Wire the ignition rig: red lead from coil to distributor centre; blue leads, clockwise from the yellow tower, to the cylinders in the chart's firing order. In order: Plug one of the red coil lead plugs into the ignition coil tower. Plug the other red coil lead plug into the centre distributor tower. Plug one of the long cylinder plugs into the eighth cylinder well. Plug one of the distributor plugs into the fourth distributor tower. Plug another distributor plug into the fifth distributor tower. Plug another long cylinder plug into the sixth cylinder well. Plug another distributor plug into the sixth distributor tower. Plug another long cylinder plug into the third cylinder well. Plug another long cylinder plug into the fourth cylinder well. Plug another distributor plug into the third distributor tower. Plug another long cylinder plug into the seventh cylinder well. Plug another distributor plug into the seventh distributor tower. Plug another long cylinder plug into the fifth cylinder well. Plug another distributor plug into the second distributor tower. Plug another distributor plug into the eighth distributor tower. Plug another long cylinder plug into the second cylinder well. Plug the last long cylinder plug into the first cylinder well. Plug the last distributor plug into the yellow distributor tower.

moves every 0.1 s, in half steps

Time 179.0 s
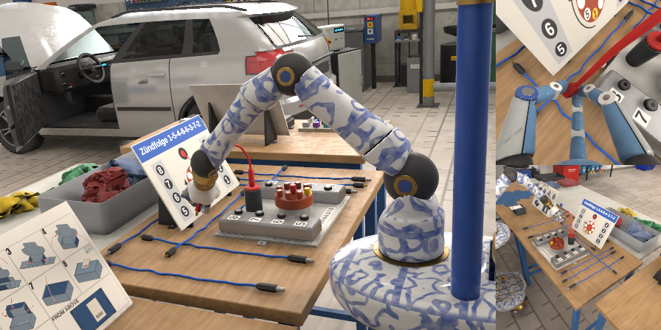C517 R452636617486570570595529490008t500474645i504501646m494501646e518540548

R545394514511498485500
R563406521513500485500
R584428531515500485500
R602450538515498483500
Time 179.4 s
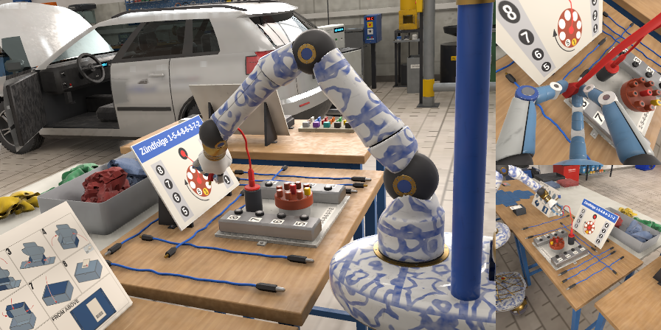C517 R466616621492565576598520494008t500474645i504501646m494501646e530529544

R610470542517498483500
R612486542517500483500
R614496542515500485500
R614502544515500485500
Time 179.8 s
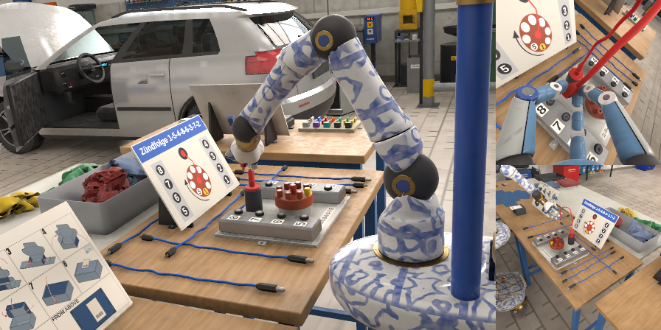C517 R490612630498556583600508497008t500474645i504501646m494501646e540523541

R614508544515500487500
R612514542513500487500
R606528540511500489500
R592544535509500490500
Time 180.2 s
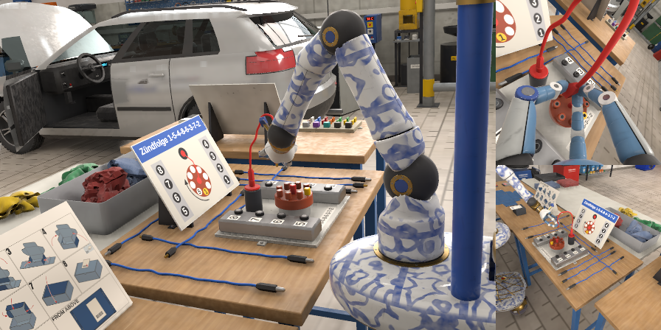C517 R515615639502548588600499498008t500474645i504501646m494501646e544522544

R561558523506500494500
R529564512e475530551
R510552505502500498500e478526541
R502534502
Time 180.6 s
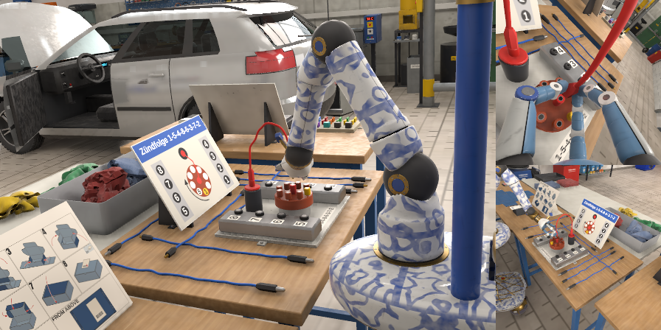C517 R523628643503545589600497498008t500474645i504501646m494501646e540528554

R500514500
hold
R500500500
hold
R500500500498500500500
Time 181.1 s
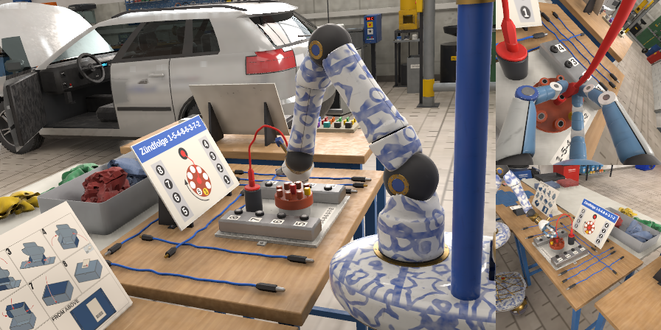C517 R523630643503545589600496499008t500474645i504501646m494501646e539529555

R498502502492500502500
R496504504486500501500
R498506504488500501500
R500510500
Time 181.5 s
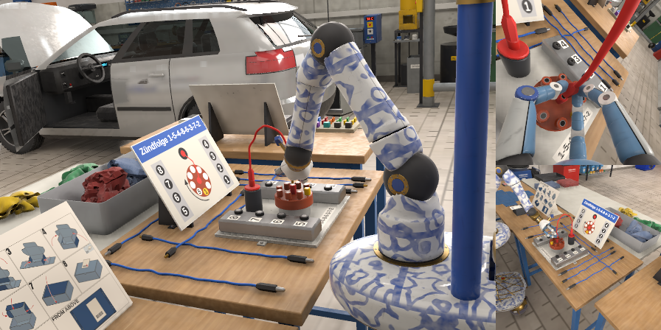C517 R523631643503551586600497499008t500474645i504501646m494501646e540528554

R500512500
R500510500
R500510500
hold
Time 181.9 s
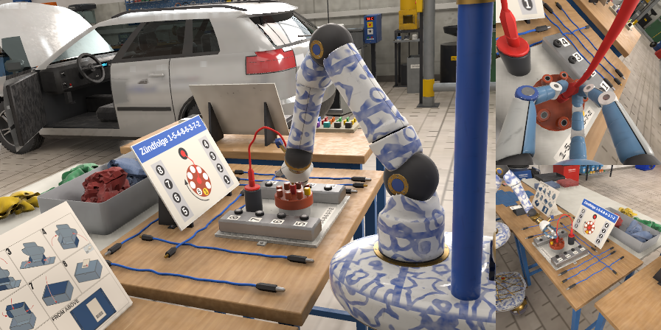C517 R523633643502551586600497499008t500474645i505501646m495501646e540529556

hold
hold
Rt500523489i470484473m530484474
R502506502498500500500t500524489i469484472m531484473
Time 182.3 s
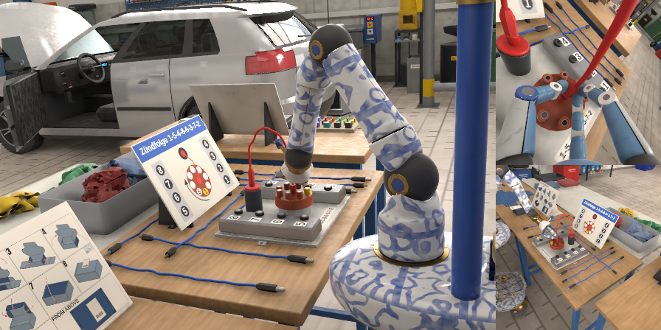C517 R523633643502552586600497499008t500474645i505501646m495501646e539529556

R502510502496500502500i468484471m531484472
R502512500496500502500
R502516500
R500518500
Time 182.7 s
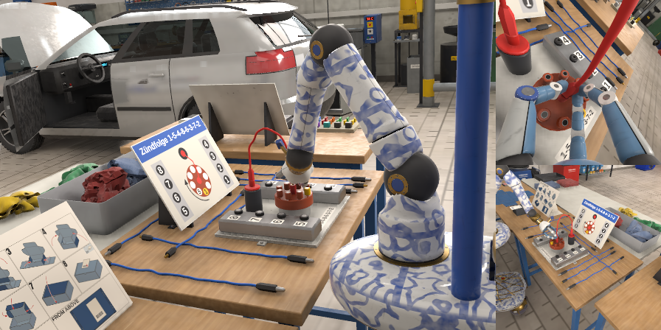C517 R523634643501553585600499499008t500474645i505500646m495501646e540530557

R500520500
R502520502
R502520502
R500520502t500524488
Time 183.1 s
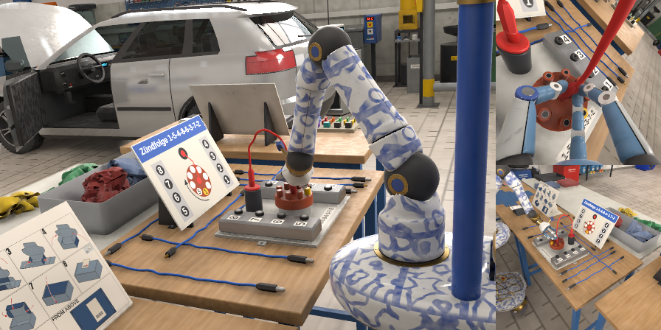C517 R523635643501552585600499499008t500474645i505500646m496501646e539531558

hold
hold
R502514502t500520491i471486476m526486478
R502510502t500509497i486493492m512493492
R502506502t500499500i500500501m499500500
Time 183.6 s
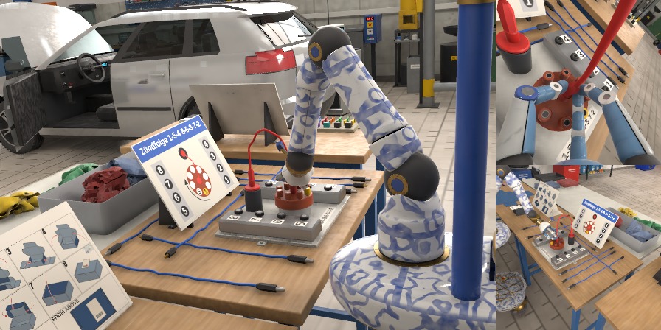C517 R523636643501552585600499499008t500474645i506501647m496502646e539531557

R502500500t500499500i501500500
R500492494t500499500i501501500m499501500
R501480486t500499500i501501499m499501499
R499470480498506498500t500496500i503502499m497502499
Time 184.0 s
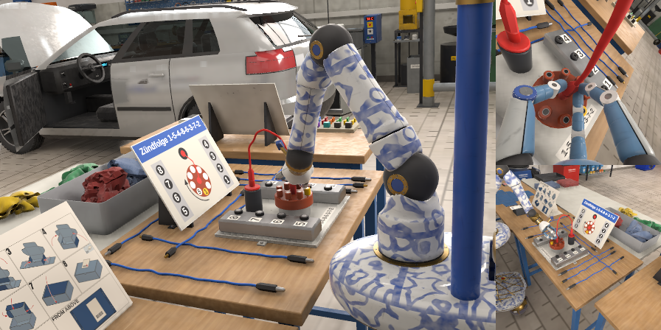C517 R523634642502553585600498499013t500472646i508502648m494503646e540529555

R497464478496514500500t500488500i513509498m487508500
R495464478494522500500t500489501i517512500m482511501
R495466480490528499500t500494501
R493464482488534501500t500500501
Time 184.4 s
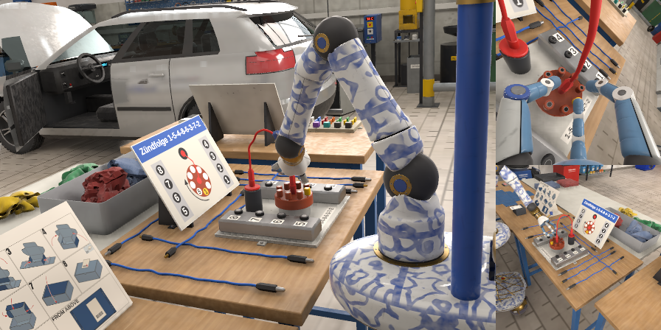C517 R523626637514557581599498485043t500461646i522512647m479512647e541525547

R493460482486540503500t500503500
R491450481484550505500t500504500
R491442481480560507500t500504500
R489436483475570513500t500505500
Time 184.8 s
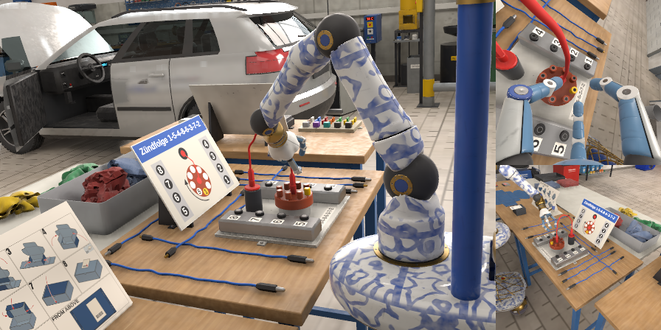C517 R522615633538567564587498451046t500465646i525514647m475514647e542524545

R489434483475578517500t500505500
R487434481477580519500t500505500
R485438479479580521500
R483446473485582525500
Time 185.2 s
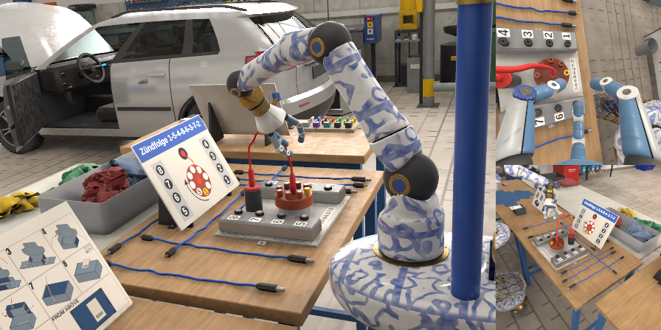C517 R520602627552582525546497411042t500471646i525514647m475514647e538528553

R484454467489584525500
R482462461491582526500
R482468459495582526500
R482474457499584524500
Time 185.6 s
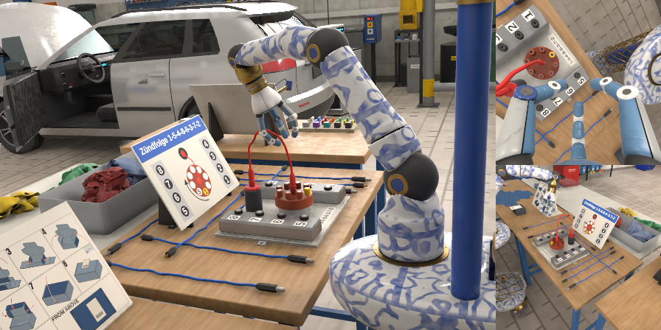C517 R515594618538592492488496401042t500471646i525514647m475514647e538531558

R480478455501584522500
R479482453505584522500
R481486451509584521500
R481488449511586517500
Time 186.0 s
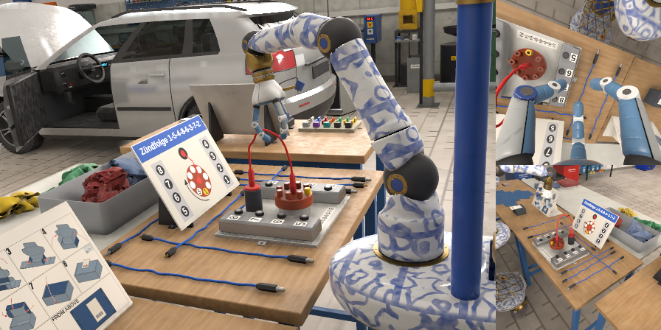C517 R510590607513597480434494425042t500471646i525514647m475514647e545525551

R479490449513586515500
R477492449513584511500
R477494447514582509500
R477496449512578507500
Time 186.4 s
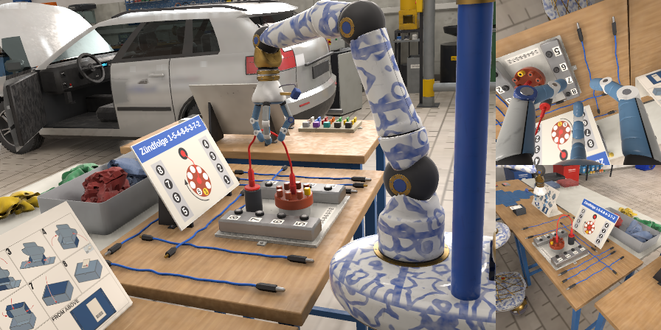C517 R504589596494599490403492478042t500471646i525514647m475514647e555517537

R477496451512576503500
R476498455510574501500
R476500455506570500500
R479500453502570500500
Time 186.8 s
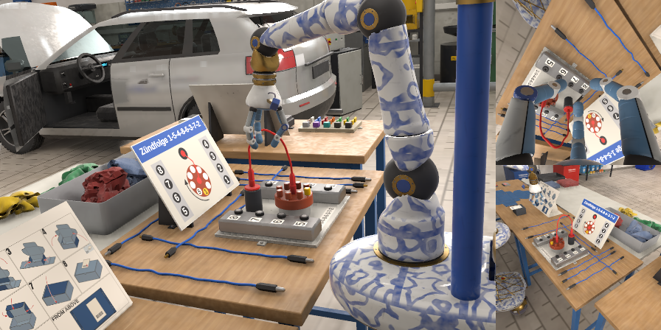C517 R499588588490599502404490526042t500471646i525514647m475514647e562515528

R477500453500572500500
R475500451498572500500
R475500449496572500500
R473500448498572502500
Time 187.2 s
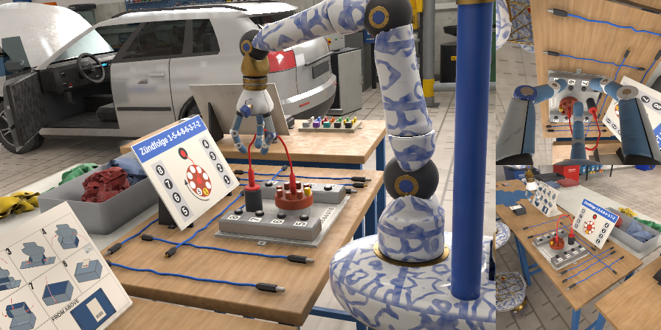C517 R494589577492599507430489571042t500471646i525514647m475514647e563514525

R473500446498572502500
R471500444498572502500
R469500440498572500500
R467500436498572500500
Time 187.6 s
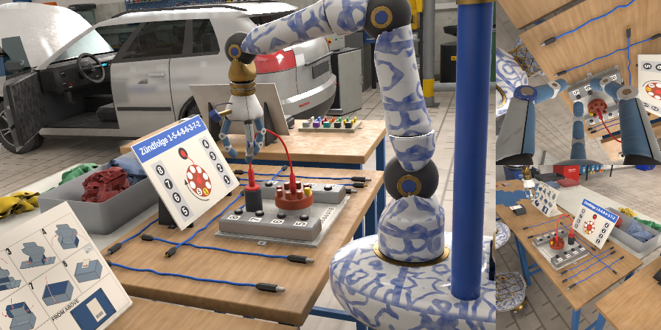C517 R487589566495599510478489597042t500471646i525514647m475514647e562514524

R466500434498570502500
R467500436498564502500
R469500440498554502500
R477502453498540500500
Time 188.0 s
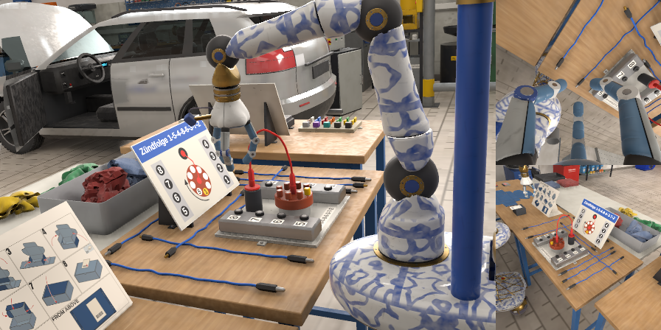C517 R479588550500599511531490595042t500471646i525514647m475514647e557515523

R484502469498524500500
R493500486498512502500
R498500496
hold
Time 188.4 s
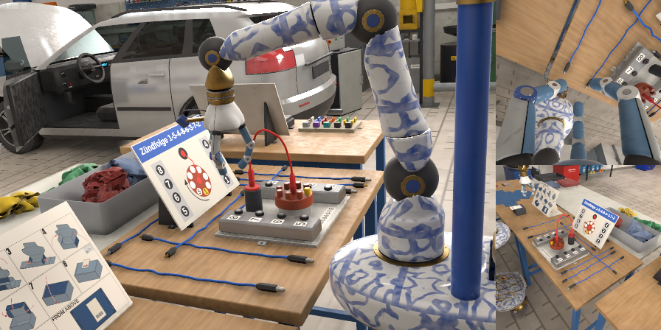C517 R477589546500600510542491590042t500471646i525514647m475514647e555515523

R500500500
B499500500
B490498500
B476496500
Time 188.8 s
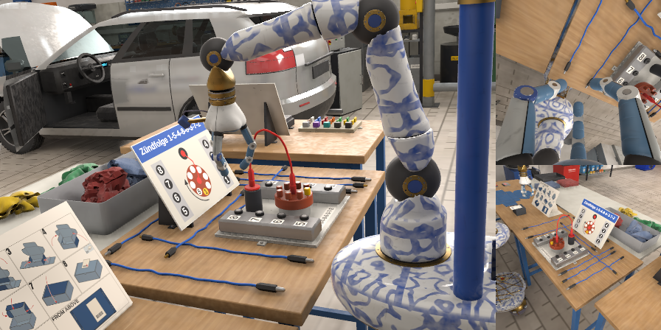C517 R479589545501600509542491590042t500471646i526514647m475514647e557515523

B465494500
B463494500
B471495500
B486498500
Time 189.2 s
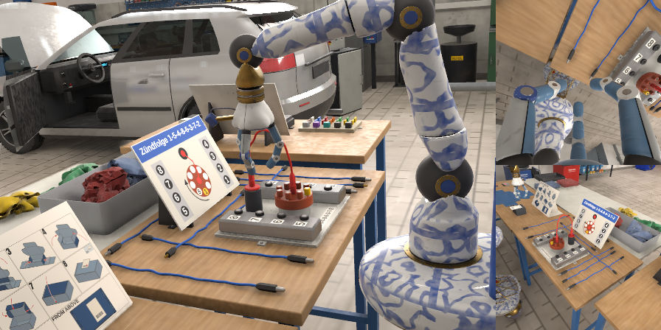C517 R494589541500600510542491590042t500471646i525514647m475514647e571515519

hold
hold
hold
hold
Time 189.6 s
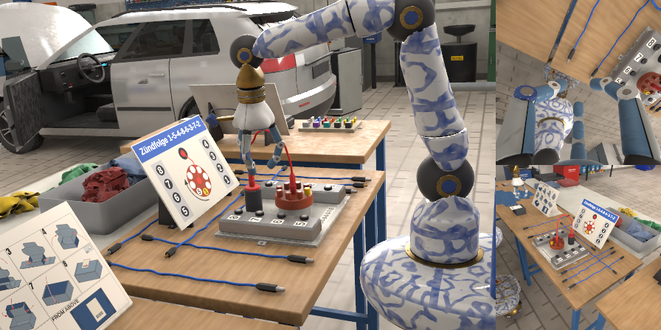C517 R494589541500600509542491590042t500471646i525514647m475514647e572515518

hold
hold
hold
R500518500
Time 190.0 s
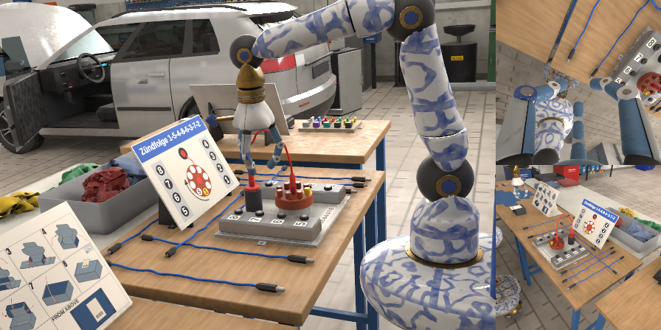C517 R493589541500600509542491590042t500471646i525514647m475514647e572515518

R498540502
R496570502
R496596504
R496612504
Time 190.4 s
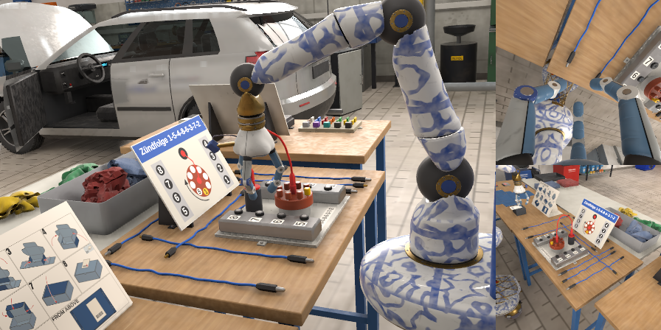C517 R493603542501600509542491590042t500471646i525514647m475514647e568516519

R496618504
R496618504
R496618504
R498618504502502502500
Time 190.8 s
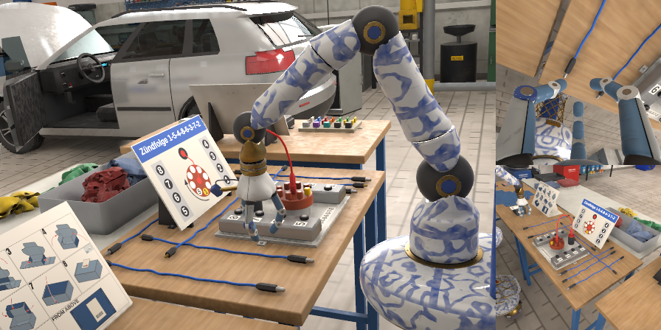C517 R491633542501600509542491590042t500471646i525514647m475514647e556521522

R500616504
R500606504
R500592504
R500566502
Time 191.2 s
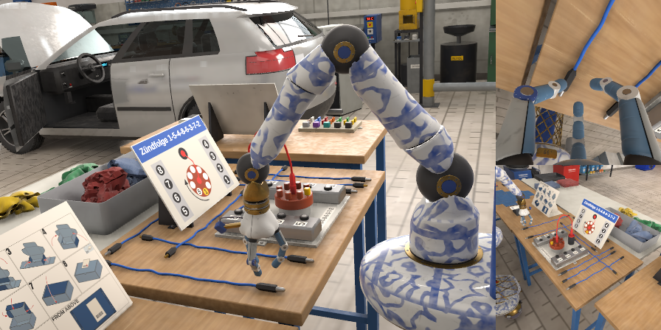C517 R491654543501600509542491590042t500471646i525514647m475514647e542529524

R500540502
R500518502
hold
R502500500
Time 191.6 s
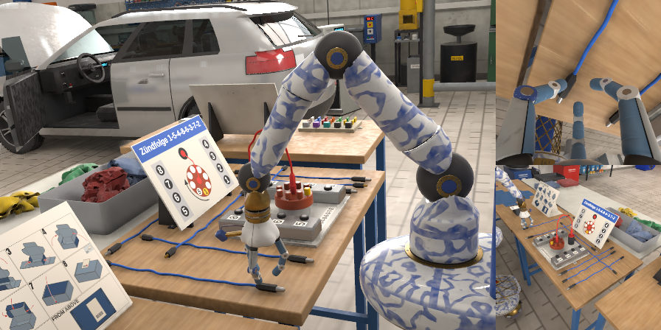C517 R491658543500600509542491590042t500471646i525514647m475514647e538531525

hold
Rt500493500i491495500m508495500
Ri492496501m507496501
Ri492496501m507496501
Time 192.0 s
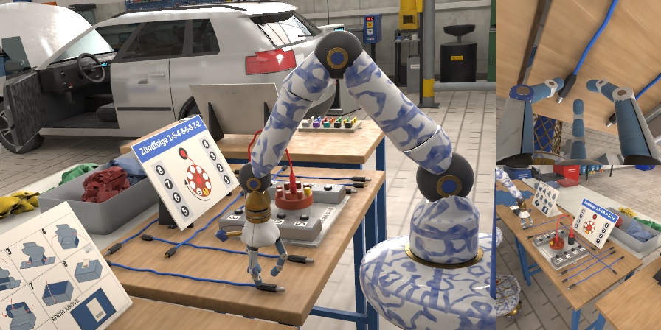C517 R491658543500600509542491590037t500465647i519511648m481511647e538531525

Ri491495499m509495499
Rm507496499
hold
hold
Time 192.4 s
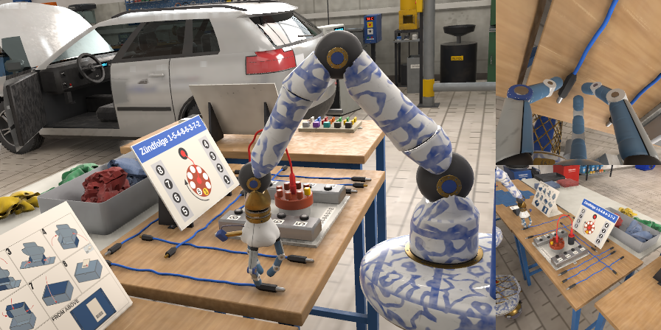C517 R491658543500600509542491590026t500464646i512507647m488507647e538531525

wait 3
R502500500
R504504498
R508506496
R506508498
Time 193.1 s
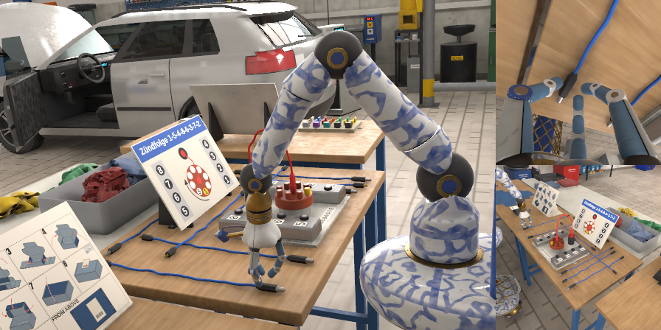C517 R492659543500600509542491590026t500464646i512507647m488507647e538531524

R504510500
R502512502500500498500
R500510500
R500510500
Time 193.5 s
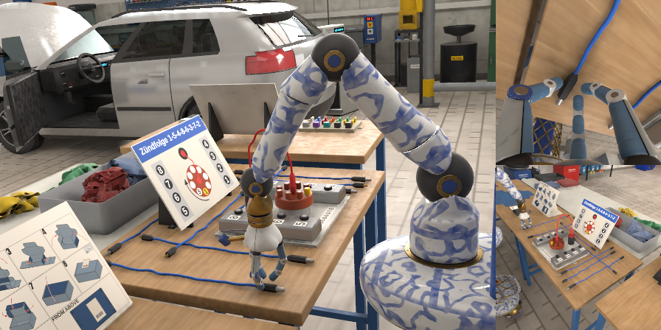C517 R492661543501600510542491590026t500464646i512507647m488507647e537532525

R500510502
R500512502
R500512502
R500510500
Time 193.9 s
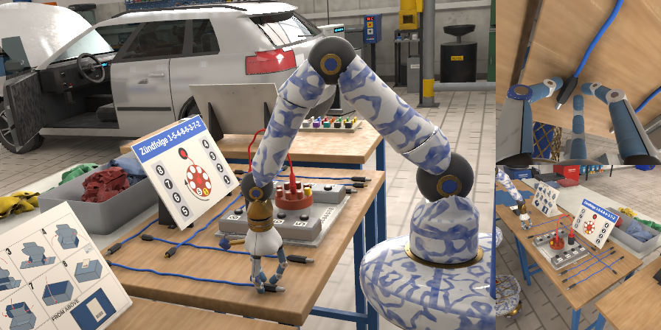C517 R492664543501600509542491590026t500464646i512507647m488507647e535534525

R500510500
R500500500
Rt500499501
Rt500499501
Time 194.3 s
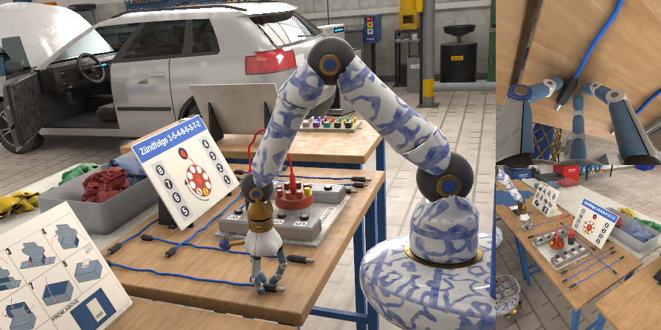C517 R492664543501600509542491590026t500465646i512507647m488507647e535534525

hold
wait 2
R502508500500500500500
R502514502t500500499
R502514502t500499500
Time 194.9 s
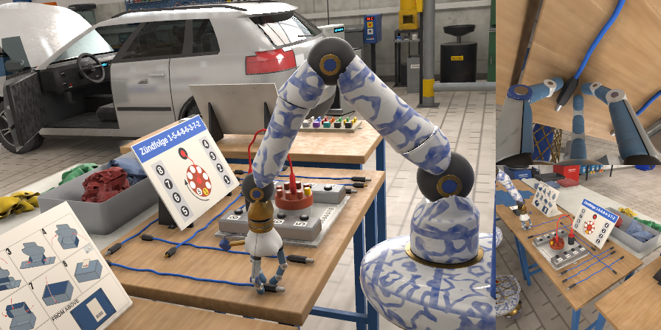C517 R492664543500600508542492590026t500465646i512507647m488507647e535534526

R502514502t500498500
Rt500498502
Rt500497503
Rt500499502i497499500m503499500
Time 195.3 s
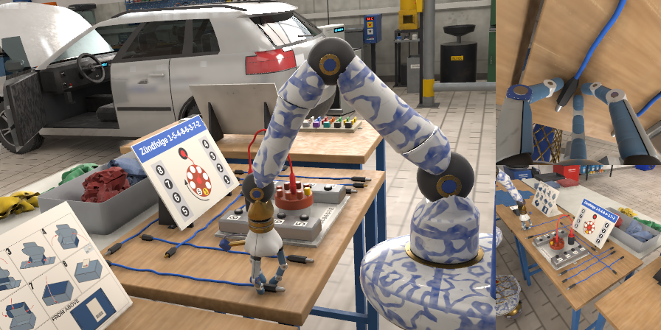C517 R492665543499600508542493590025t500466646i512507647m488507647e535534526

Rt500502501i495498500m504497500
Rt500503501i496497500m505497500
Ri495497500m505497500
Rt500503501i495497500m505497500
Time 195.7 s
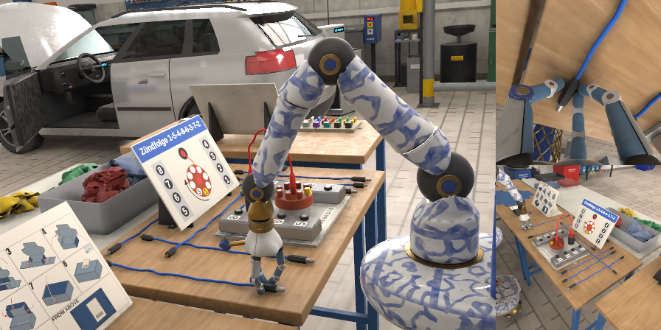C517 R492664543499600507542494590017t500467646i507504647m493504647e535534526

Rt500503501
Rt500504501
hold
hold
Rt500505500
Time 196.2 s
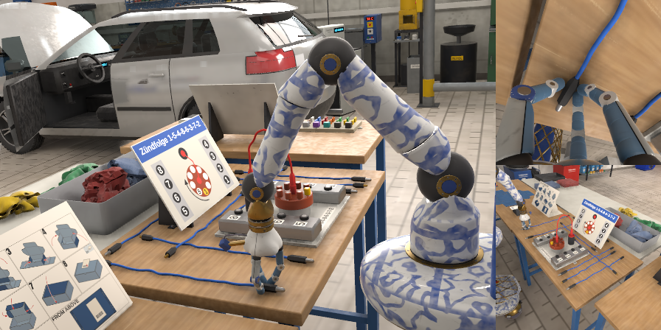C517 R492664543499600507542494590015t500468647i506503648m493503648e535534526

hold
hold
Rt500505500
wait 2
Rt500505498i492496495m508496495
Rt500515495i479489486m521489486
Rt500525490i470484474m531484474
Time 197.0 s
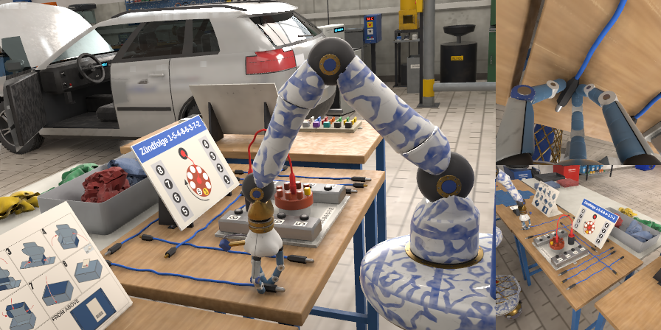C517 R492665543499600507542494590012t500470645i505501647m494501647e535534526

Rt500526489i467483470m533483470
hold
hold
R504500504
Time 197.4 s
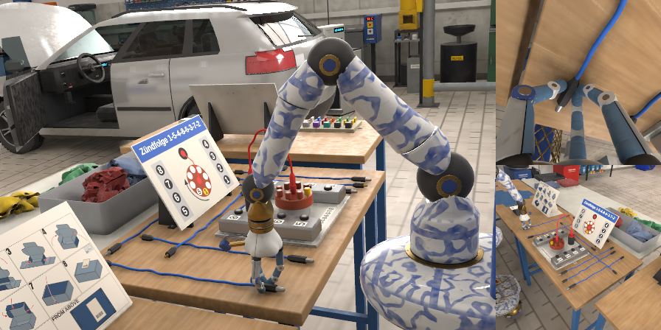C517 R492665543500600508542493590010t500472645i505500646m495500646e535534526

R506486504
R510462499
R514438495
R524416493
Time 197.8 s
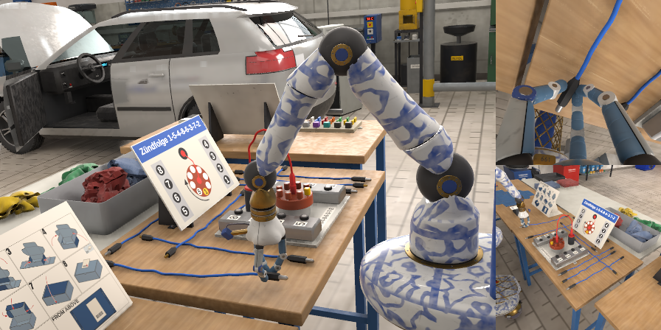C517 R495655543500600509542491590009t500472645i505500647m495501647e540529524

R534398492
R547384489
R553378487
R557376487
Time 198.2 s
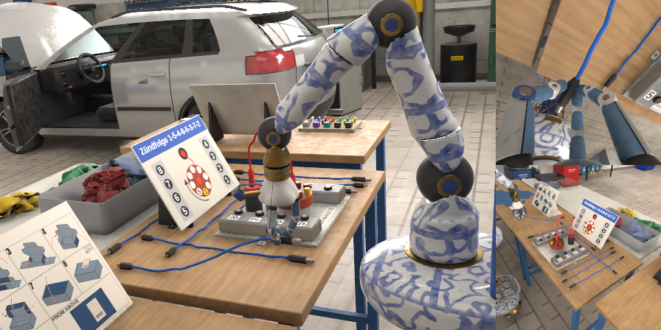C517 R505630540499600510542491590009t500472645i505500647m495501647e563518520

R559376489498500498500
R561376491
R562378495
R568382506
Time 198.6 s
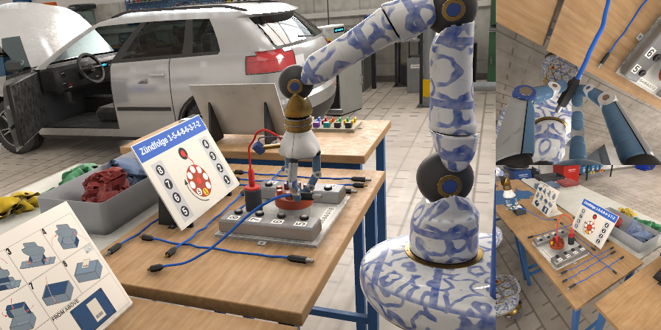C517 R519603539499600510542492590009t500472645i505500647m495501647e590513515

R573390522
R577412552
R582438581
R583460599
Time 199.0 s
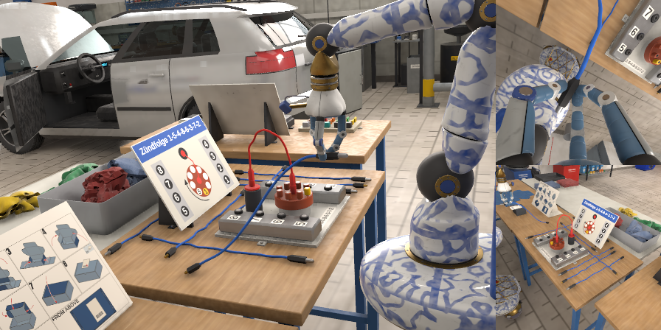C517 R536586551500600509543492590009t500472645i505500647m495501647e608516512

R584470607
R584476611
R582480613502500498500
R582482613
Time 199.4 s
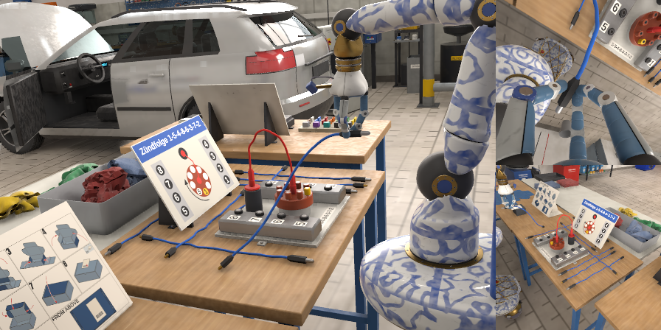C517 R554581574500600508543493590009t500473645i505500647m495501647e611516511

R582484613
R580486617
R576488620
R567490624
